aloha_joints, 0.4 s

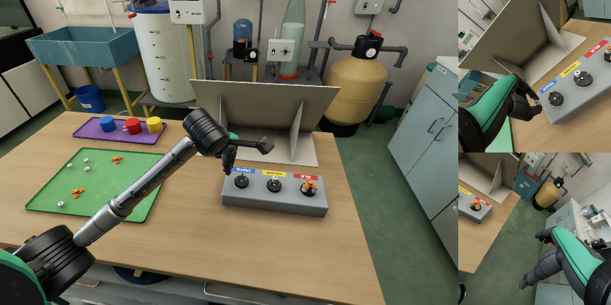R joints 35 112 -26 137 84 -54 44, 381 -321 257, -1 0 -100, 100 0 -1, 96, tips 15 -12 123, 21 106 124, 4 106 125, -13 107 122, -28 104 102. L joints 27 29 -29 119 14 -93 39, 489 151 119, 3 2 -100, -100 -6 -3, 2, tips 16 -34 125, 16 -58 126, 7 -44 66, -10 -41 59, -22 -41 54. Torso joints 328. Base. Head 17 39. Camera 103 25 532, 71 23 -66, 30 -96 -1
[0.478, 0.500, -0.513, 2.072, 0.248, -1.625, 0.682, 0.02, 0.016, -0.034, 0.125, 0.016, -0.058, 0.126, 0.007, -0.044, 0.066, -0.010, -0.041, 0.059, -0.022, -0.041, 0.054, 0.619, 1.958, -0.454, 2.384, 1.474, -0.936, 0.761, 1.00, 0.015, -0.012, 0.123, 0.021, 0.106, 0.124, 0.004, 0.106, 0.125, -0.013, 0.107, 0.122, -0.028, 0.104, 0.102, 0.328, 0.000, 0.000, 0.000, 0.301, 0.681]

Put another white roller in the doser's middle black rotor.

[0.625, 0.337, -0.673, 1.924, 0.282, -1.567, 0.587, 0.00, 0.016, -0.041, 0.123, 0.017, -0.051, 0.124, 0.007, -0.044, 0.066, -0.010, -0.041, 0.059, -0.021, -0.041, 0.054, 0.621, 1.960, -0.455, 2.383, 1.478, -0.935, 0.759, 1.00, 0.015, -0.012, 0.123, 0.021, 0.106, 0.124, 0.004, 0.106, 0.125, -0.013, 0.107, 0.122, -0.028, 0.104, 0.102, 0.327, 0.000, 0.000, 0.000, 0.300, 0.680]
